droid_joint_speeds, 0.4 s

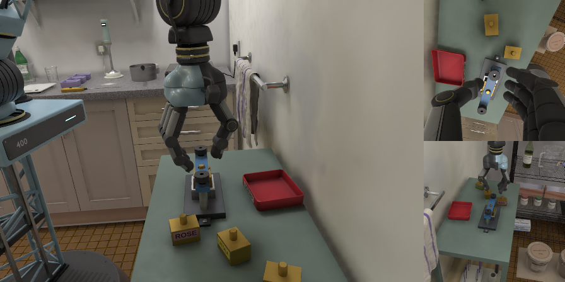R joints -10 28 -28 106 16 50 125, 672 -128 152, 0 0 -100, -87 -49 0, 44, tips 0 -35 176, 30 33 178, 0 33 178, -30 33 178. Torso joints 478. Camera 819 -663 403, -21 90 -38, 98 20 -5

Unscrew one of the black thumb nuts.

[-0.03, 0.04, -0.04, 0.02, 0.05, -0.04, 0.31, 0.71, 0.000, 0.000, 0.000, 0.000, 0.000, 0.000, 0.000, 0.000, 0.000, 0.000, 0.000, 0.000, 0.001]
